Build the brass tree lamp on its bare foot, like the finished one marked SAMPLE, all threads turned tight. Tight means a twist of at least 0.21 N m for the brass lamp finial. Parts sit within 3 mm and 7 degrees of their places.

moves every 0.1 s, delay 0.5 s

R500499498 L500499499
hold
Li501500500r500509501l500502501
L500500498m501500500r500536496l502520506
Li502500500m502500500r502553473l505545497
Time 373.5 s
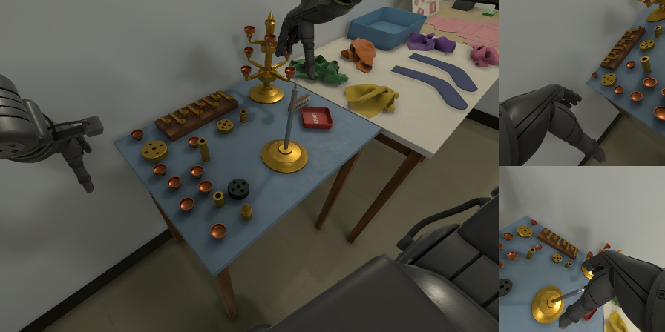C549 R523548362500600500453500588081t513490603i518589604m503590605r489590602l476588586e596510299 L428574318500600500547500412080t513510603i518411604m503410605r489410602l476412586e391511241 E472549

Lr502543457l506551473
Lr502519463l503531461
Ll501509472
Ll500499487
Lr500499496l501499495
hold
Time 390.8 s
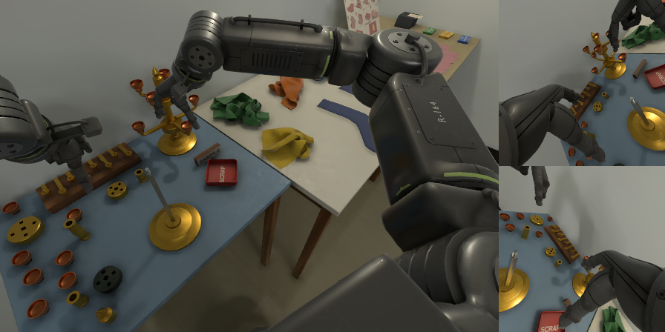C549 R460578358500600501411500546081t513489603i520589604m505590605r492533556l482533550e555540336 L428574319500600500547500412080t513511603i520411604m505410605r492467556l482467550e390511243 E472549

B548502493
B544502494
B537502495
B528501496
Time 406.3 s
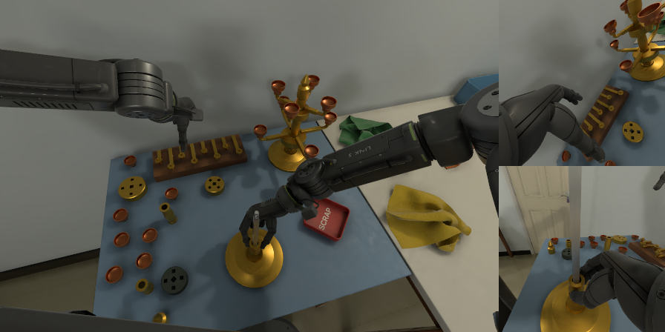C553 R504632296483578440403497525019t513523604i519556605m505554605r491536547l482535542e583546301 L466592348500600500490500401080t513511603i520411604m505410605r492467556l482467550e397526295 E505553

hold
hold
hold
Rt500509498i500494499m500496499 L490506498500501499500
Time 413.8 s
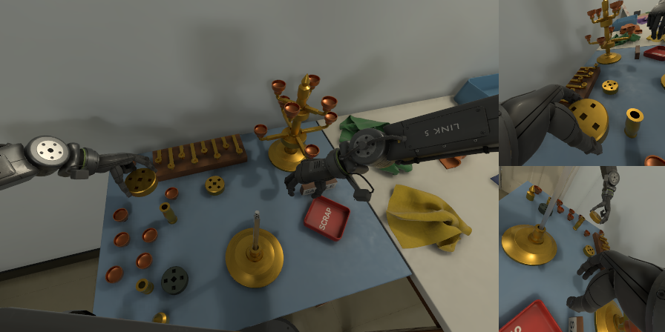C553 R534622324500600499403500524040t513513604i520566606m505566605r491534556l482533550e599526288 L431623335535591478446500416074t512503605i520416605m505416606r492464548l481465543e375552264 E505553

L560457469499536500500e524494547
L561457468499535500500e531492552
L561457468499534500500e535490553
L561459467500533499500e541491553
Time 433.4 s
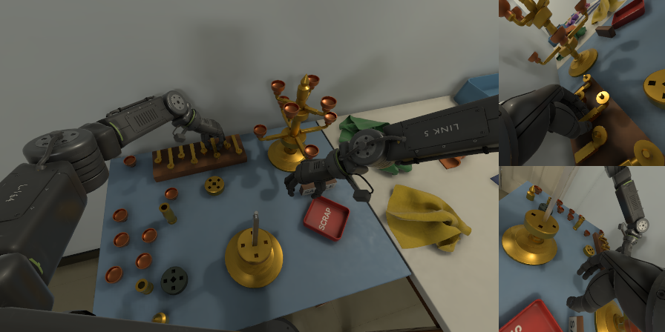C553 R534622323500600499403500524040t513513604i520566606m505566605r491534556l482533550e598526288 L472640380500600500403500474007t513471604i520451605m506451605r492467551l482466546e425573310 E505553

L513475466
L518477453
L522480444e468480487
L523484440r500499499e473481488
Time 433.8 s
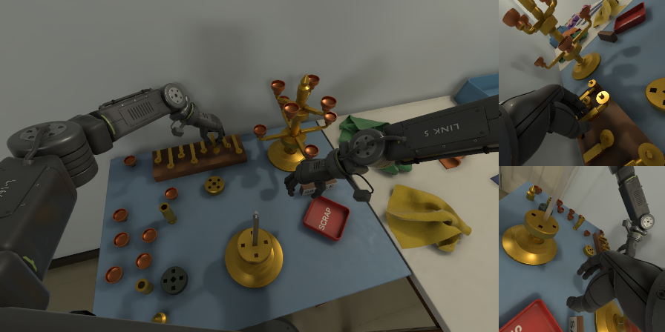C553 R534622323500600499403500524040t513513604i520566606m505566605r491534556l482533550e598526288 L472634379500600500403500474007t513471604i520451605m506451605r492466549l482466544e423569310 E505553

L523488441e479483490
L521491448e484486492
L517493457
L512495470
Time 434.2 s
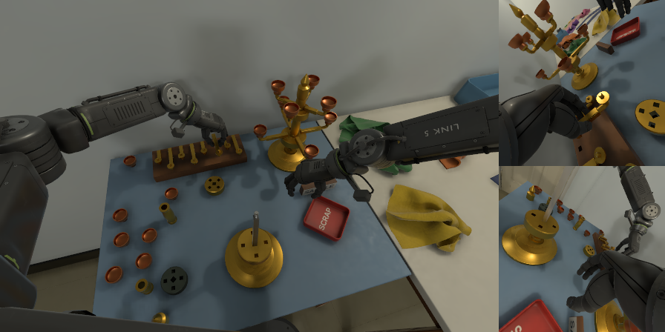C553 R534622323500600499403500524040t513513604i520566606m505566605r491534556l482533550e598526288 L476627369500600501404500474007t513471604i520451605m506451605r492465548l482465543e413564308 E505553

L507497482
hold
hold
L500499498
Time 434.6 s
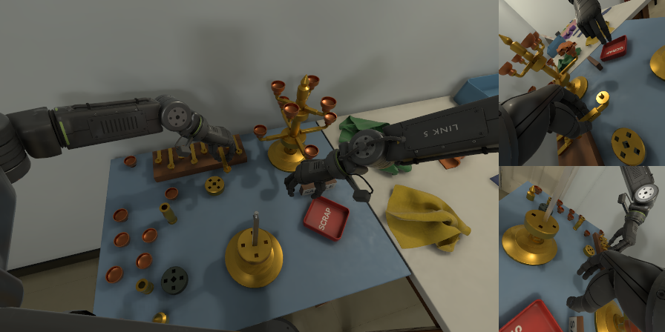C553 R534622324500600499403500524040t513513604i520566606m505566605r491534556l482533550e598526288 L483623352500600501404500474007t513471604i520451605m506451605r492464547l482465543e405558304 E505553

hold
hold
R500496499e500498501 L500495499e501497501
R500490499e500492501 L500490499e501491501
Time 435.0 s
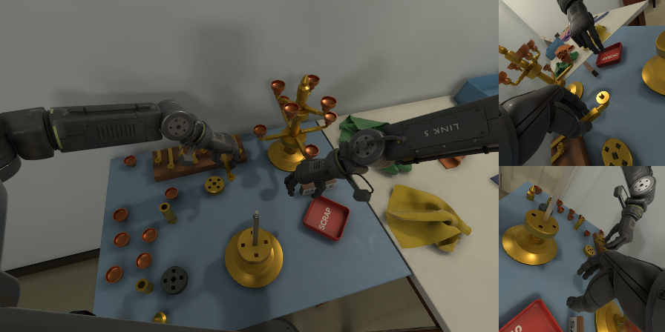C553 R534622324500600499403500524040t513513604i520566606m505566605r491534556l482533550e598526288 L485622346500600500403500474007t513471604i520451605m506451605r492464547l482465543e403556303 E505553

R500483499e500485501 L500482499e501483501
R500476498e500478500 L500475498e501477501
R500469498e500472499 L500468498e500473501
R500467498e500471499 L500467498e500472501
R500468499e500472499 L500469499e501473501
R500472499e500475500 L501472499e501475501
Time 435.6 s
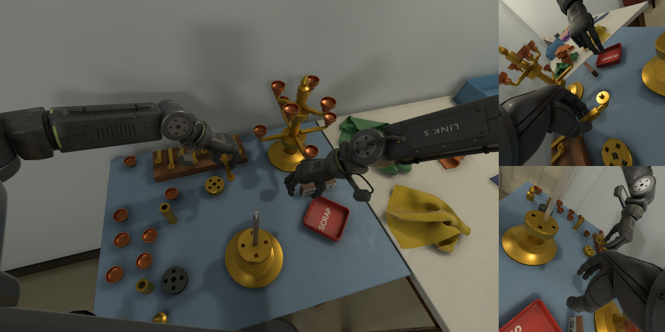C553 R534622323500600499403500524040t513513604i520566606m505566605r491534556l482533550e598526288 L485622346500600500403500474007t513471604i520451605m506451605r492464547l482465543e403556303 E505553

R500475499e500477501 L501475499e502476501
R500475499e500476501 L501474499e502475501
R500475499e500476501 L500474499e501475501
R500475499e500477501 L500474498t500488496i499505498e501475501
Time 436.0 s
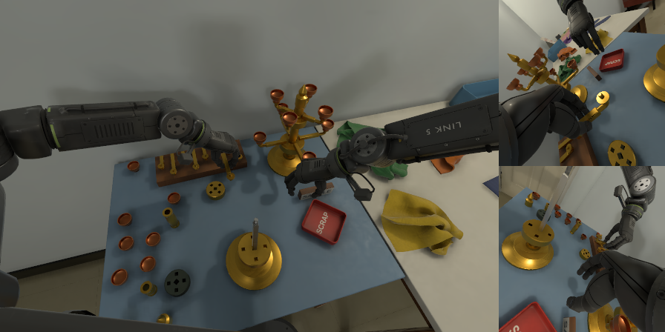C553 R534621323500600499403500524040t513513604i520566606m505566605r491534556l482533550e598525288 L485621346500600500403500474007t513471604i520451605m506451605r492464547l482465543e403555303 E505553

R500474499e500476501 L500473498e501475500
R500471499e500474501 L500471498e501473501
R500471499e500474501 L500471499e501473501
R500472499e500474501 L500472499e501473501
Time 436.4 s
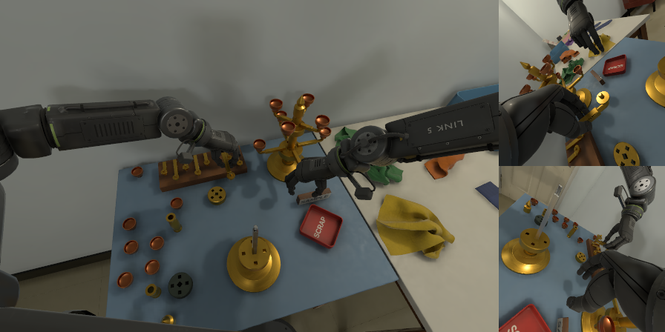C553 R534620323500600499403500524040t513513604i520566606m505566605r491534556l482533550e598525287 L486620346500600500403500474007t513471604i520451605m506451605r492464547l482465543e403555303 E505553

R500472498e500474501 L500472499e501473501
R500472499e500474501 L500471499e501472501
R500473498e500475501 L500473499e502473501
R500478499e500479503 L500478498e502476501
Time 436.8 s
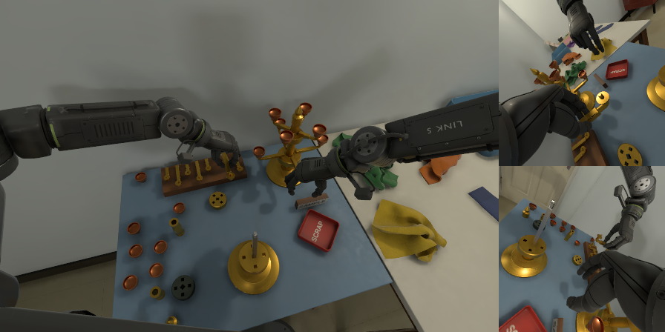C553 R534621323500600499403500524040t513513604i520566606m505566605r491534556l482533550e598525288 L485620346500600500403500474007t512471604i520451605m506451605r492464547l482465543e403555303 E505553

R500485499 L500485498e502483501
hold
hold
hold
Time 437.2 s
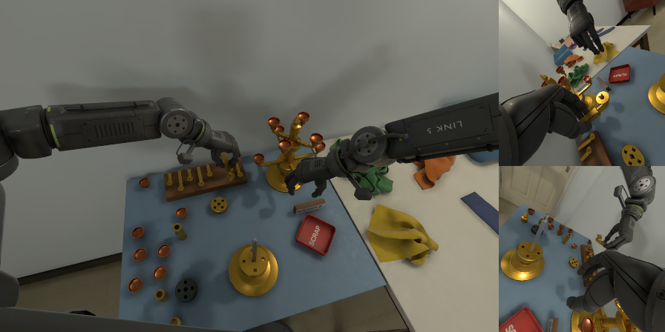C553 R534621323500600499403500524040t513513604i520566606m505566605r491534556l482533550e598525288 L485621346500600500403500474007t512471604i520451605m506451605r492464547l482465543e403555303 E505553

hold
hold
L506498489
R500499498 L513498478
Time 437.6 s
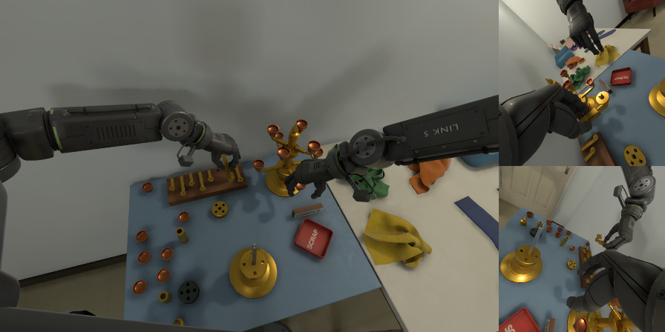C553 R534623324500600499403500524040t513513604i520566606m505566605r491534556l482533550e598526288 L485623346500600500403500474007t512471604i520451605m506451605r492464547l482465543e403556303 E505553

L522499465500501500500
L528499455500502500500
L533500446499503500500
L535500442
L536501439498503499500
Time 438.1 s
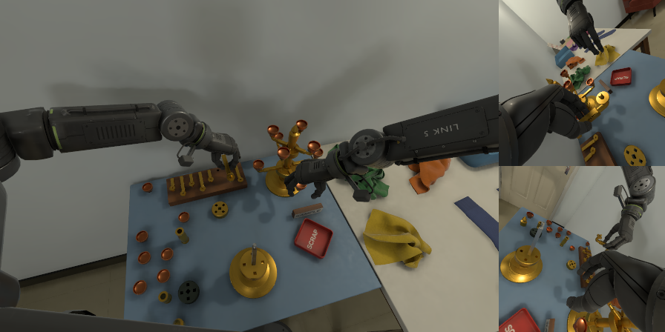C553 R534622323500600499403500524040t513513604i520566606m505566605r491534556l482533550e598526288 L486622345500600500403500474007t512471604i520451605m506451605r492464547l482465543e403556303 E505553

L535502439498503499500
L535503438498503499500e523518510
L533505438499503500500
L531507437499503500500
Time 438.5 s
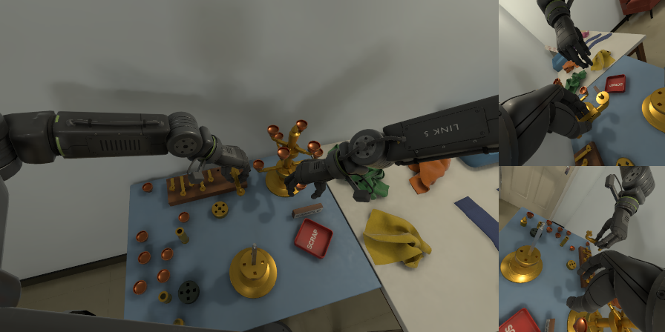C553 R534622323500600499403500524040t513513604i520566606m505566605r491534556l482533550e598526288 L493622333500600500403500475007t512471604i520451605m506451605r492464547l482465543e404556304 E505553

L529510436498504499500
L523516437498504499500
L515524440498504499500
L499535451
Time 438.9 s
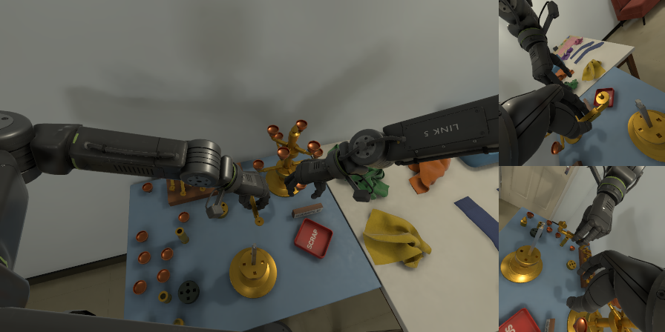C553 R534622323500600499403500524040t513513604i520566606m505566605r491534556l482533550e598526288 L504624314500600498402500479007t512471604i520451605m506451605r492464547l482465543e409561307 E505553

L483545465499503500500e489531480
L473551477499503500500e479523477
L471553485e477518478
L477548491499502500500
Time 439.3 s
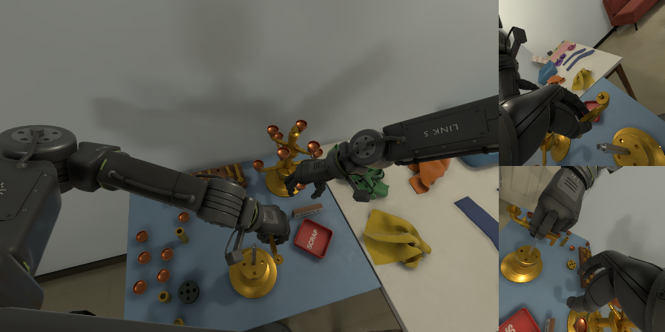C553 R534622323500600499403500524040t513513604i520566606m505566605r491534556l482533550e598526288 L514627294500600497402500482007t512471604i520451605m506451605r492464547l482465543e418571308 E505553

L485541494
L492532496
L497525498
L498515499
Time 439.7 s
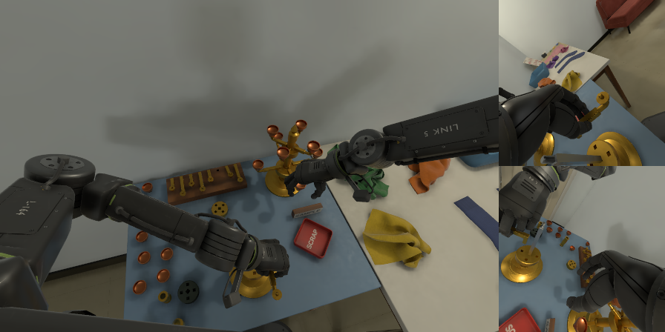C553 R534622324500600499403500524040t513513604i520566606m505566605r491534556l482533550e598526288 L511640281500600496401500486007t512471604i520451605m506451605r492464547l482465543e418582303 E505553

hold
L499502499
hold
hold
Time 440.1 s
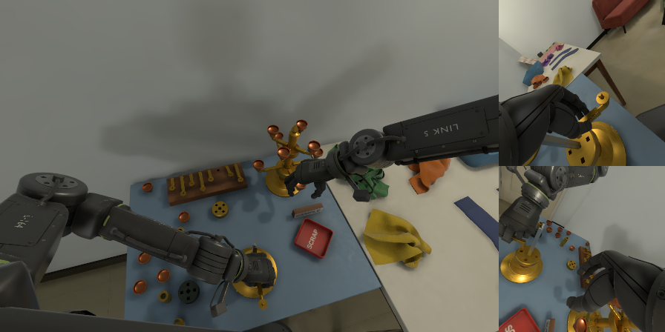C553 R534622324500600499403500524040t513513604i520566606m505566605r491534556l482533550e599526288 L506654279500600495401500487007t512471604i520451605m506451605r492464547l482465543e414587297 E505553

hold
hold
hold
hold
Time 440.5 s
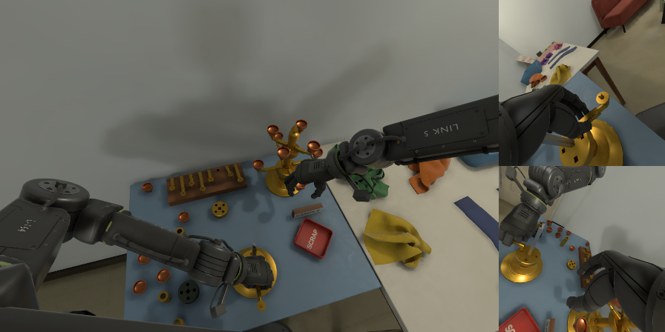C553 R534622324500600499403500524040t513513604i520566606m505566605r491534556l482533550e598526288 L505658279500600495401499487007t512471604i520451605m506451605r492464547l482465543e414589296 E505553

L500500499502500499500
L499501499504500498500
L499503499
L499504499
L500504499
L500504499
L500504499
L500504499
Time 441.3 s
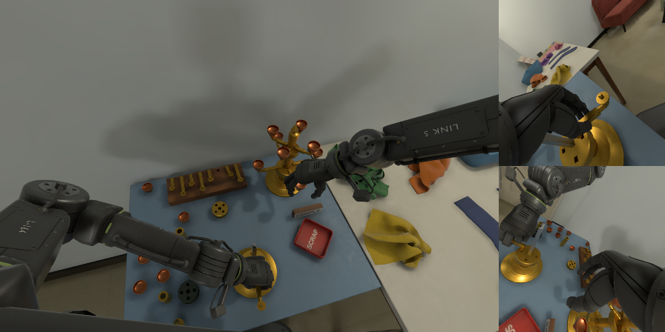C553 R534622324500600499403500524040t513513604i520566606m505566605r491534556l482533550e598526288 L505659279501600496401500487007t512471604i520451605m506451605r492464547l482465543e413589295 E505553

L500503498
hold
hold
hold
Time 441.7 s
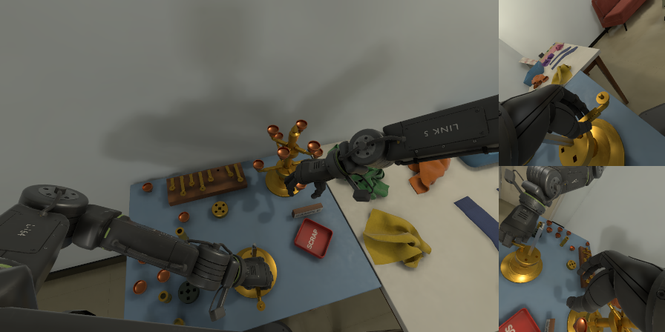C553 R534622324500600499403500524040t513513604i520566606m505566605r491534556l482533550e598526288 L505660279502600498401501487007t512471604i520451605m506451605r492464547l482465543e413591294 E505553

hold
hold
hold
L499503500500501500500
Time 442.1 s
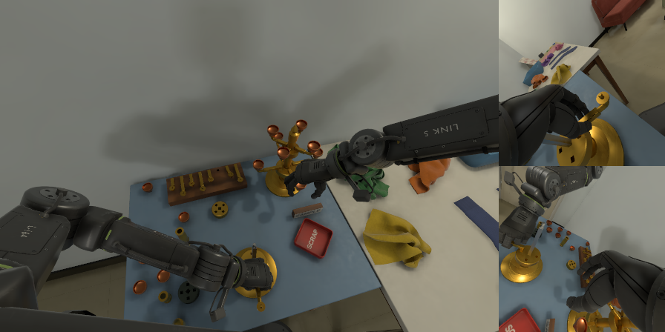C553 R534622324500600499403500524040t513513604i520566606m505566605r491534556l482533550e598526288 L505662279502600498401502487007t512471604i520451605m506451605r492464547l482465543e413591294 E505553

L499506500499501500500
L499508500
L499508499
L500508499
L500508499
hold
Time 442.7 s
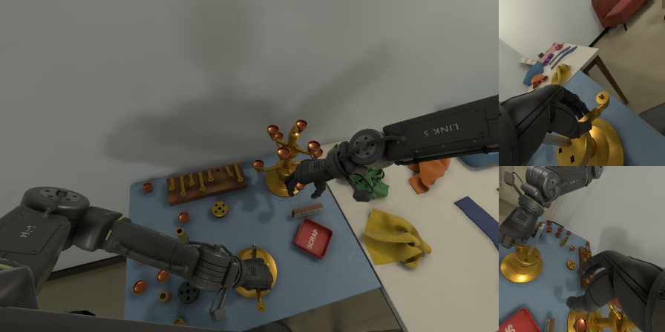C553 R534622324500600499403500524040t513513604i520566606m505566605r491534556l482533550e598526288 L505662279502600498401502488007t512471604i520451605m506451605r492464547l482465543e413591294 E505553

L500503499
hold
hold
hold
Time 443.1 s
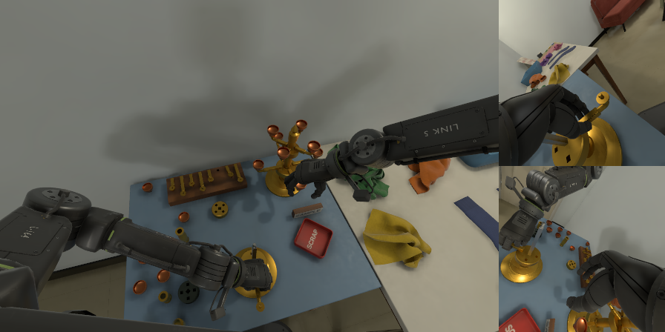C553 R534622324500600499403500524040t513513604i520566606m505566605r491534556l482533550e598526288 L505665279502600497401501488007t512471604i520451605m506451605r492464547l482465543e414592294 E505553

hold
hold
hold
L499500499t501491497i500504499m499505498
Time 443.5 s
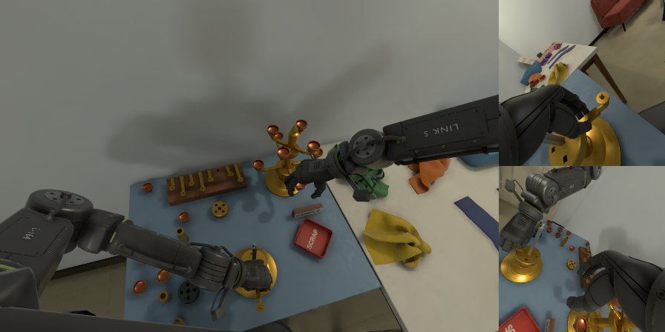C553 R534622324500600499403500524040t513513604i520566606m505566605r491534556l482533550e598526288 L505666279502600497401501488007t512471604i520451605m506451605r492464547l482465543e414593293 E505553

Lt500497499i500501499m500502499
Lt500501500i500499500m500499500
Lt500501500
Lt500502500i500498500m500498500
Lt500502500i500497500m500497500
Lt500503500i500497500m500497500
L500499499m500497500r500501502l500500501
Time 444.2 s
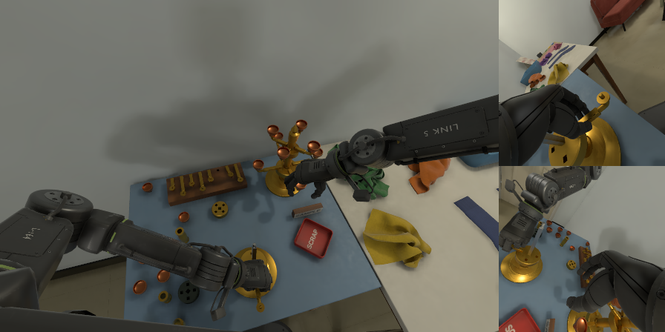C553 R534622324500600499403500524040t513513604i520566606m505566605r491534556l482533550e598526288 L505666279502600497401501488008t513472604i520450605m505451605r492464547l482465543e414593293 E505553

Lr500501503l501502504
Ll500501503
Lr500501505
Ll501501503
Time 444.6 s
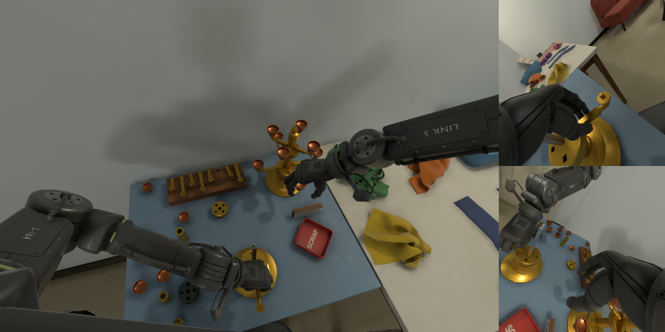C553 R534622324500600499403500524040t513513604i520566606m505566605r491534556l482533550e598526288 L505666279502600497401501488014t512474604i520447605m506448605r492464547l482465543e414593293 E505553

L500499499r500501504
L500494499r500500502
L499489499l500500501
L499485499r500500501l500500501
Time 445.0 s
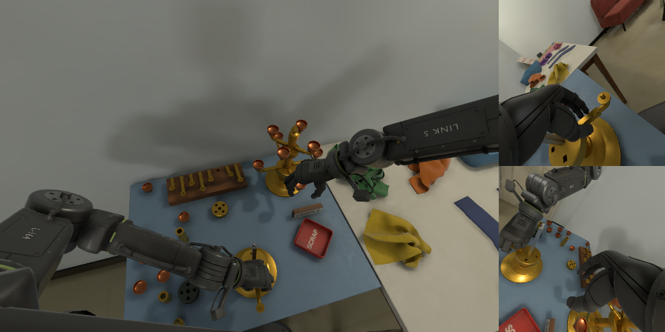C553 R534622324500600499403500524040t513513604i520566606m505566605r491534556l482533550e598526288 L505666279502600497401501488017t512476604i520446605m506445605r492465550l482466546e414593293 E505553

L498483499l500500501e497489507
L494479498i500499500
L486479495
L472491493
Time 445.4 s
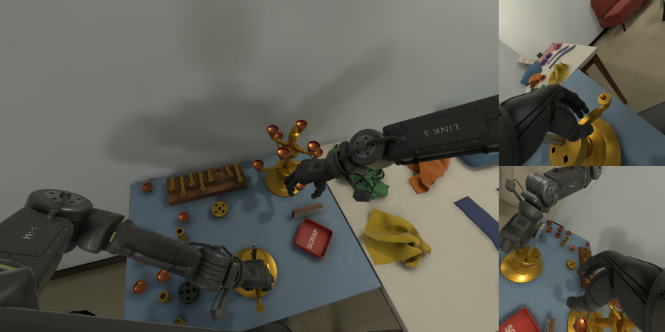C553 R534622324500600499403500524040t513513604i520566606m505566605r491534556l482533550e598526288 L505665279502600497401501488017t512476604i520446605m506445605r492466555l483468549e414593293 E505553

L460506495
L456514511
L459513531501501501500
L468509550
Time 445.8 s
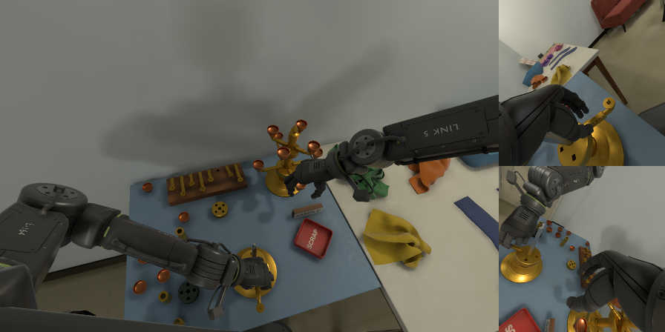C553 R534622324500600499403500524040t513513604i520566606m505566605r491534556l482533550e598526288 L504660279502600497401502488018t512476604i520446605m506445605r492466556l482468550e413590295 E505553

L477504561502500501500
L483502563502500501500e512463530
L487502559502500501500
L489502550
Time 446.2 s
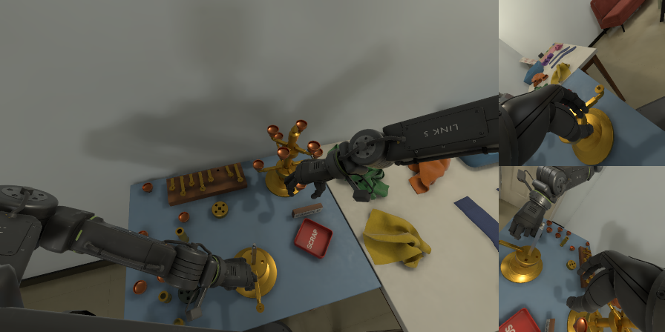C553 R534622324500600499403500524040t513513604i520566606m505566605r491534556l482533550e599526289 L492661280502600497401502488018t512476604i520445605m506445605r492466556l482468550e404586291 E505553

L492502538
L494501524501500501500
L497500512
hold
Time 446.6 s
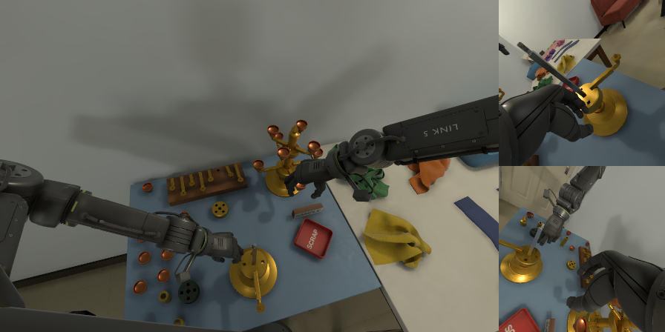C553 R534622324500600499403500524040t513513604i520566606m505566605r491534556l482533550e598526288 L485663298501600499401501489018t512476604i520445605m506445605r492466556l482468550e402575296 E505553

hold
hold
hold
B507498500
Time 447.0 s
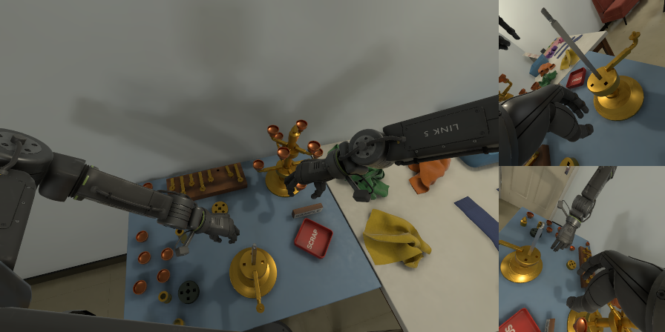C553 R534622323500600499403500524040t513513604i520566606m505566605r491534556l482533550e598526288 L482664310500600500401500489018t512476604i520445605m506445605r492466556l482468550e407567304 E505553

B518494500
B530490499
B538487499
B543485499
B544484499
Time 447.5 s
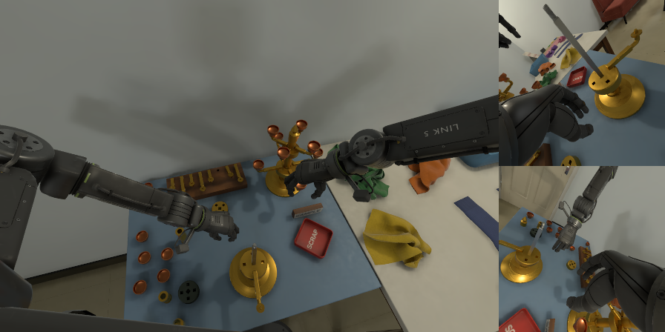C553 R534622324500600499403500524040t513513604i520566606m505566605r491534556l482533550e598526288 L482663311500600500401500489018t512476604i520445605m506445605r492466556l482468550e408566304 E505553

B541486499
B534489499
B523492500
B511496500
